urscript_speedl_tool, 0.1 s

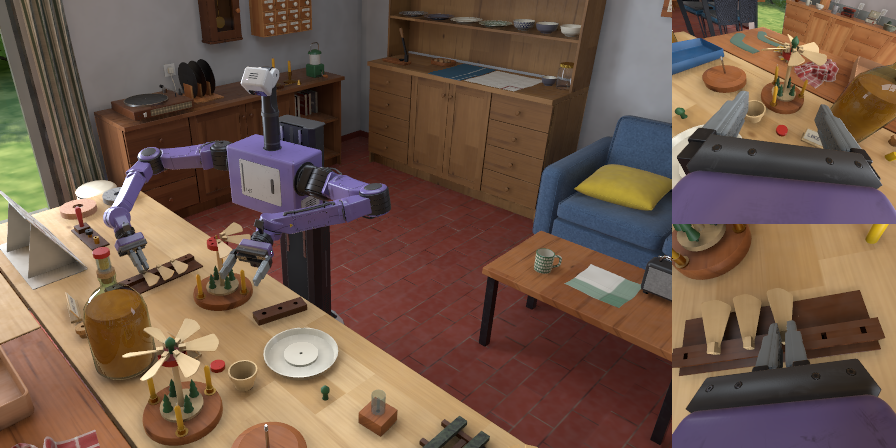R -689 1063 1690, 50 67 -55, -72 -2 -69, 11. L -277 871 1334, -34 27 -90, -94 0 35, 94. Base. Camera 1852, 0 47 88, 100 1 0

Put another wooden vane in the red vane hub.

speedl(in_tool([0.058, 0.003, -0.050, 0.00, 0.00, 0.00]), a=5) # right
rq_move(236) # right
speedl(in_tool([0.000, 0.000, 0.000, 0.00, 0.00, 0.00]), a=5) # left
rq_move(0) # left
set_base([0.000, 0.000, 0.00])
